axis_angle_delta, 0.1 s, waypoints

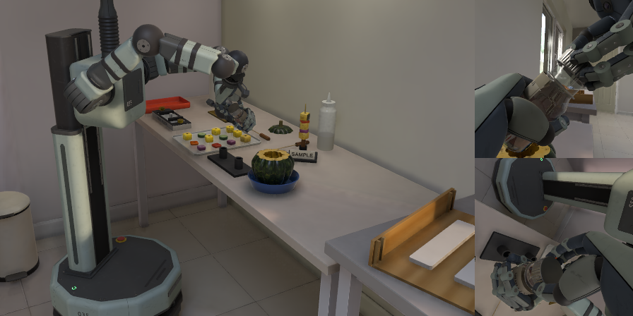R 509 -33 267, 29 62 -73, -91 -5 -41, 33, tips 11 17 104, 19 62 106, 3 63 105, -11 54 101. L 536 -27 209, 23 -91 -35, -85 -1 -52, 0, tips 12 -29 101, 17 -48 102, 4 -35 99, -10 -41 100. Base. Camera 964 -1591 747, -25 89 -37, 96 28 1

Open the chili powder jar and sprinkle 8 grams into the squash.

right position: -0.1 -0.2 0.3; rotation: 0.28 0.08 -0.96 0.3; gripper: 1.7; thumb: 0.0 2.2 -0.6; index: -0.2 -1.4 -0.3; middle: 0.1 -1.0 -0.3; ring: 0.0 0.0 0.0
left position: 0.0 -0.1 0.0; rotation: 0.45 -0.10 0.89 0.6; thumb: 0.1 -2.7 -1.1; index: 0.0 1.0 -0.3; middle: 0.0 0.5 -0.3; ring: 0.0 0.1 0.0
base: 0.0 0.0 0.0
